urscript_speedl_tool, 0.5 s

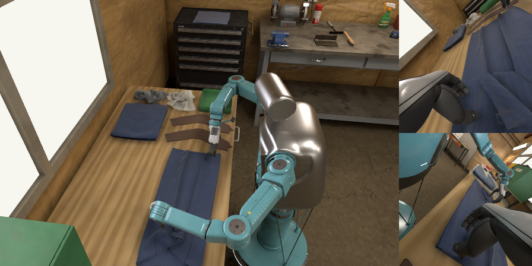R 87 1099 1175, 0 100 -1, -26 0 -97, 40, tips 15 19 124, 21 75 125, 4 75 125. L -164 1122 764, 1 100 0, 44 0 -90, 42, tips 15 -18 124, 21 -75 125, 4 -76 126. Base. Camera 1979, 0 64 77, 100 -1 0

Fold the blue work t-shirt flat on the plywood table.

speedl(in_tool([0.015, 0.003, 0.013, 0.00, 0.00, -0.19]), a=5) # right
rq_move(154) # right
set_thumb([0.000, -0.003, 0.000]) # right
set_index([0.000, 0.000, 0.002]) # right
set_middle([0.000, -0.004, -0.001]) # right
speedl(in_tool([0.010, 0.002, 0.017, 0.00, 0.00, 0.00]), a=5) # left
rq_move(142) # left
set_thumb([0.000, 0.000, 0.000]) # left
set_index([0.000, 0.000, 0.000]) # left
set_middle([0.000, 0.000, 0.000]) # left
set_base([0.000, 0.000, 0.000])
